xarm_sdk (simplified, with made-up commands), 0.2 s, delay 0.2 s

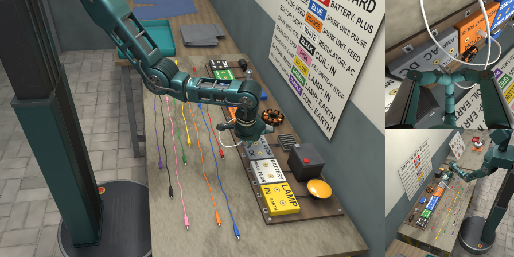R 583 -162 85, 55 47 -69, 53 45 72, 1, tips 0 -6 133, 10 5 137, -9 5 137. Base. Camera 233 -894 755, 13 75 -65, 99 -14 3
arm.set_servo_cartesian([582.5, -162.2, 85.5, 134.0, 0.0, 130.5])
arm.set_gripper_position(7)
arm.move_thumb(0.0, -5.5, 133.0)
arm.move_index(9.5, 5.5, 137.1)
arm.move_middle(-8.8, 5.1, 137.2)
base.move(0.0, 0.0, 0.0)

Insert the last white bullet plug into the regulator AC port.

arm.set_servo_cartesian([581.3, -162.9, 79.5, 131.5, 0.3, 130.5])
arm.set_gripper_position(0)
arm.move_thumb(0.0, 2.3, 127.9)
arm.move_index(-7.4, -4.4, 121.8)
arm.move_middle(9.1, -4.9, 120.9)
